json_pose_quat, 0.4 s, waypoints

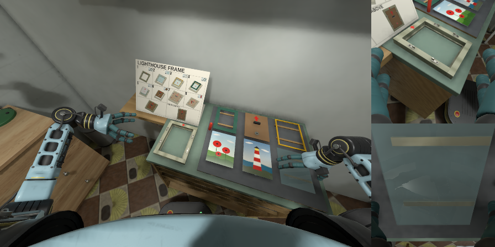R 287 -503 38, 0 0 -100, -31 -95 0, 112, tips 19 -78 124, 19 78 123, -19 78 123, -19 -78 124. L 444 236 152, 12 -89 -44, -97 -20 16, 112, tips 19 66 131, 19 -66 131, -19 -66 131, -19 66 131. Base. Camera 126 -1 602, 60 -1 -80, -1 -100 0
{"right": {"position": [0.287, -0.503, 0.038], "rotation": [0.001, -0.987, 0.158, 0.001], "gripper": 0.112, "thumb": [0.019, -0.078, 0.124], "index": [0.019, 0.078, 0.123], "middle": [-0.019, 0.078, 0.123], "ring": [-0.019, -0.078, 0.124]}, "left": {"position": [0.444, 0.236, 0.152], "rotation": [0.384, 0.684, -0.500, 0.367], "gripper": 0.112, "thumb": [0.019, 0.066, 0.131], "index": [0.019, -0.066, 0.131], "middle": [-0.019, -0.066, 0.131], "ring": [-0.019, 0.066, 0.131]}, "base": [0.000, 0.000, 0.000]}

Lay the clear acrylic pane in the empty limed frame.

{"right": {"position": [0.287, -0.503, 0.018], "rotation": [0.001, -0.987, 0.158, 0.000], "thumb": [0.019, -0.078, 0.123], "ring": [-0.019, -0.078, 0.123]}, "base": [0.000, 0.000, 0.001]}
